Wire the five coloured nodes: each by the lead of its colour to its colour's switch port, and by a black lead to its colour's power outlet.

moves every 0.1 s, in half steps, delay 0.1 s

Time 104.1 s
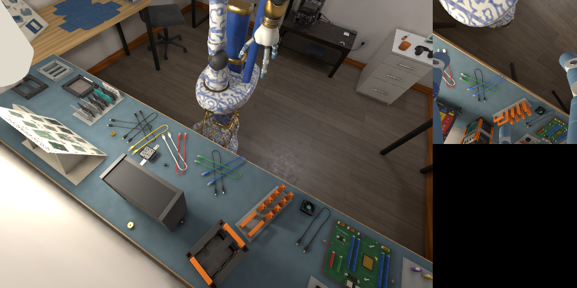C558 R552628430499600500589501454142t500418647i571541647m429541647e510588495

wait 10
R499508494t500506500i495497500m505497500
R498518487503498499500t500512500i490494500m510494500
R497526482506496499500t500511500i490494500m510494500
R497536477507496500500t500509499i491495499m509495499
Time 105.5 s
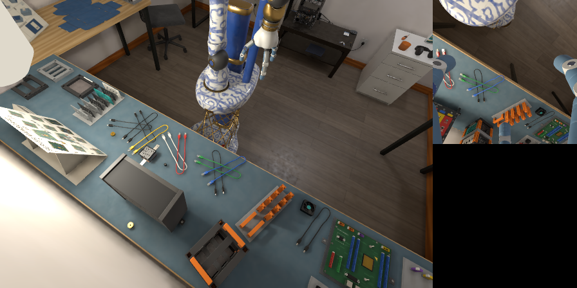C558 R552631429500600501589501455129t500427647i563536647m437536647e510588494

R496546472507496500500t500506500i491495500m509495500
R495554466507496500500t500505500i490495500m510495500
R494562464507494500500t500506500i490494500m510494500
R493570458509494501500t500507500i490494500m510494500
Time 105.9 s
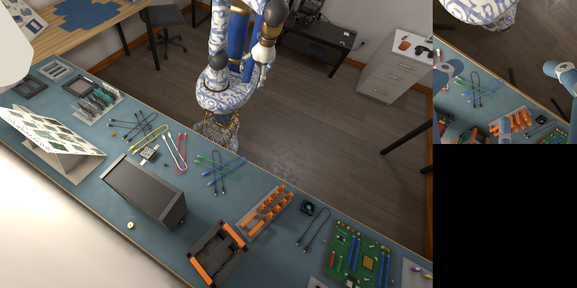C558 R551643422500600508591504459103t500437647i550529647m450529647e515587488

R494574456509494501500t500508500i490494500m510494500
R495576455509494501500t500508500i490494500m510494500
R494578456511494502500t500508500i490494500m510494500
R494578456511494502500t500508500i496497500m504497500
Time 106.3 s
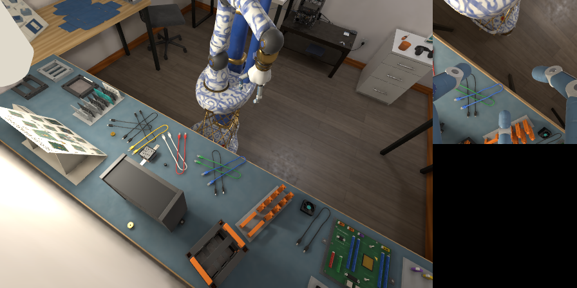C558 R550659413498599516593508463078t500447647i538522647m462522647e522589478

R494578456509494501500t500508500i496498500m504498500
R492578455509494501500t500511500
R492578455511492502500t500509498i486492496m514492496
R494578456511492502500t500501500i499499500m501499500
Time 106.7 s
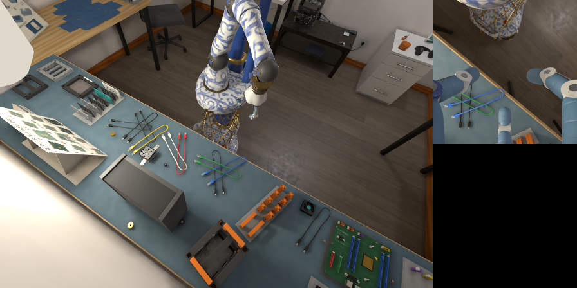C558 R548675403496597524594511469060t500459646i532518646m468518646e530593463

R494578456509494501500t500501500i501500500m499500500e538536434
R494578456508494502500t500501501i506503502m494503502
R496578457508494502500
R495578459508494502500i502501500m498501500
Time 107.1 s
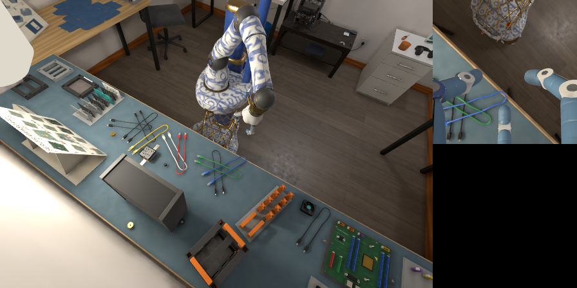C558 R547692394494595532596515475062t500460647i533519647m467519647e537602448

R493576461508494502500
R495572462508494502500
R496568465507494504500
R495560469505494503500
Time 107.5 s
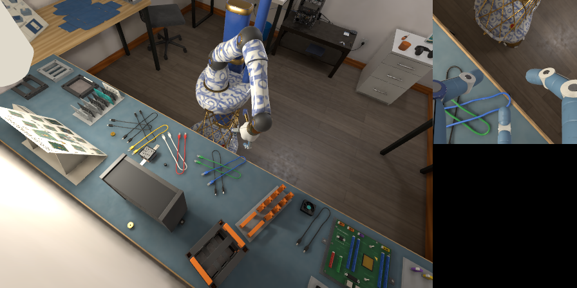C558 R546707386490592538596519480063t500461647i534519646m466519646e541614435

R497552475505496503500
R496546479503498502500
R498540485502498501500
R498532487502498501500
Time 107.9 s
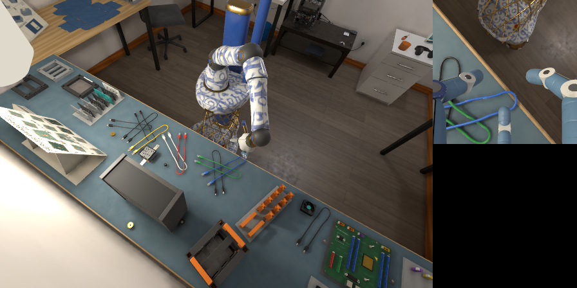C558 R545717382487591540596521483063t500461647i534519646m466519646e542623427

R499524490502498501500
R499520494
hold
hold
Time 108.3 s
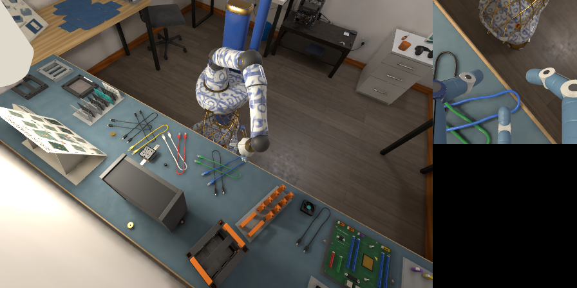C558 R545722380486590541596522484063t500461647i534519646m466519646e543627425

hold
hold
R500518500e509512496
R500536500
R503542499
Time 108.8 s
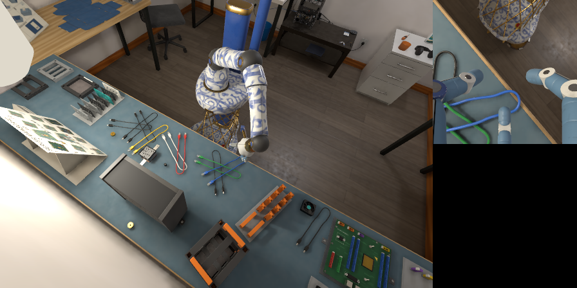C558 R545723380486590541596522484063t500461647i534519646m466519646e543628425

R502536501
R502528501
R502522501
R500512500
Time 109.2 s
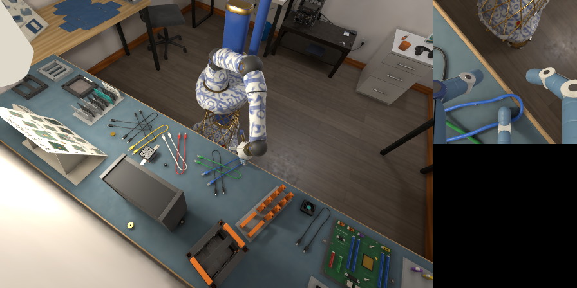C558 R545731380486590541596522484063t500461647i534519646m466519646e545632422

R500504500
hold
Rm499501501
hold
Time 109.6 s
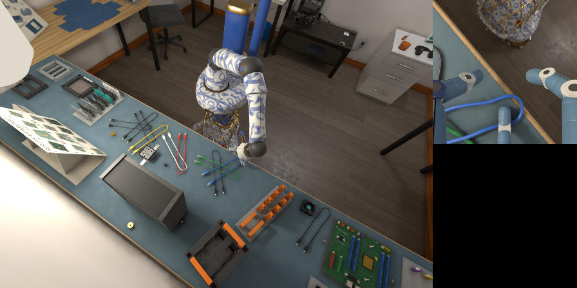C558 R545732380486590541596522484062t500461647i534519646m467519646e545633422

R491500506
R483500516
R472500523m498501501
R463500529
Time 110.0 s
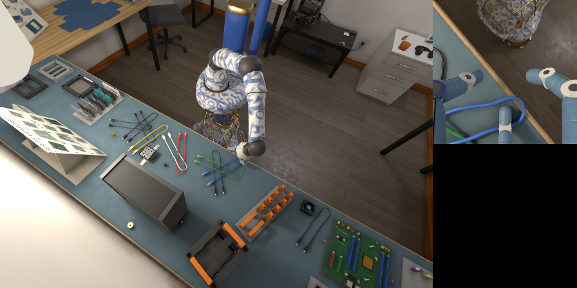C558 R544732381487590541596521484062t500461647i534519646m467520646e544631423

R457500532
R456502534
R455502531m497499501
R454500533
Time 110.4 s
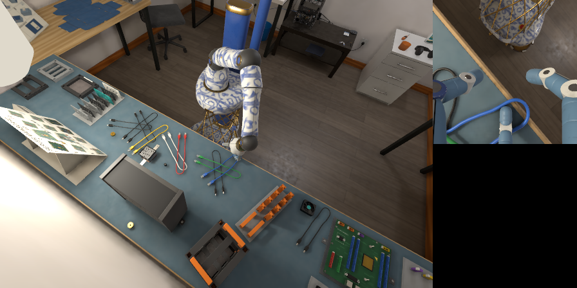C558 R536732388487591540596521484063t500461647i534519646m467521646e541625426

R452502532e489482510
R451502531m497498501e490484508
R451502531m497498501
R451502531
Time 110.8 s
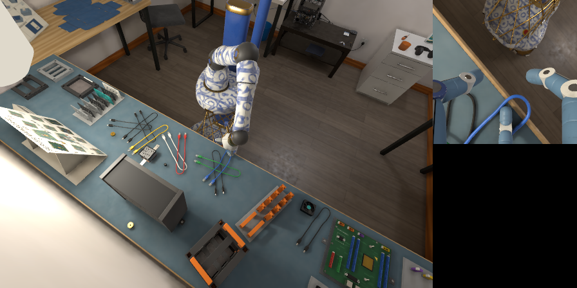C558 R525732395487591540597521484063t500461647i534519646m467521647e537619428

R450502528m497498501
R450502528
R450502528m497497501
R447502529
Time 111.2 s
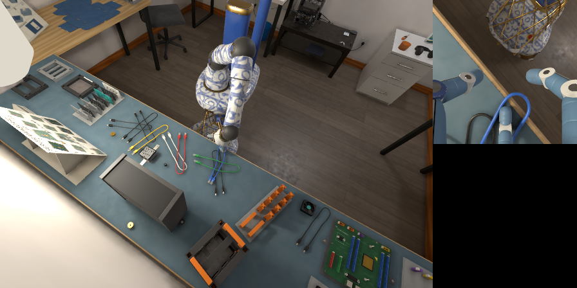C558 R516732401487591540597521484063t500461647i534519646m466520647e532616430

R448502527
R448502524
R449502523
R447502521m497498500e487498499
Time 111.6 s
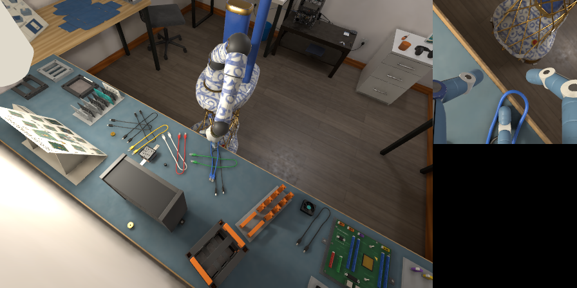C558 R505732406487590541597521484063t500461647i534519646m466519647e527614431

R445502520
R445502520m497499500
R446500519
R452500517
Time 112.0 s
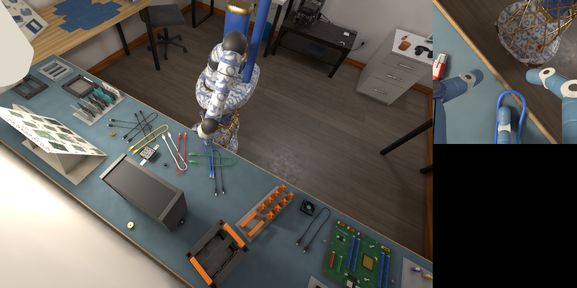C558 R495732410487590541597521484063t500461647i534519646m466519646e523613431

R458502514
R463502510
R471500508
R480500506m498499501
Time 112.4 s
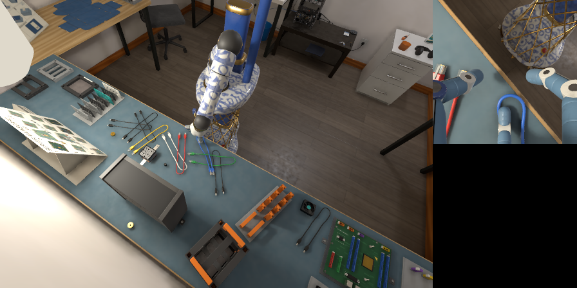C558 R486732413487590541597521484063t500461647i534519646m466519646e519612431

R494492501
R509478496m498500501
R509456496m501500500
R504438498m502501499
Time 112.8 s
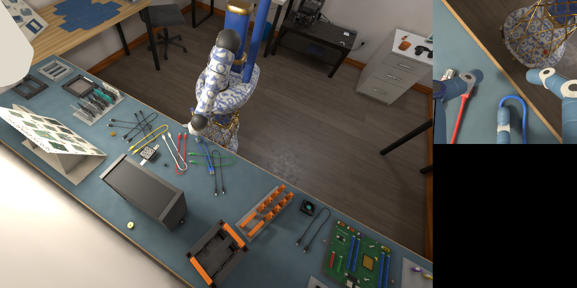C558 R486729413487590541596521484064t500461647i534519646m464519647e520610434

R500438500
R500452500
R501472498
hold
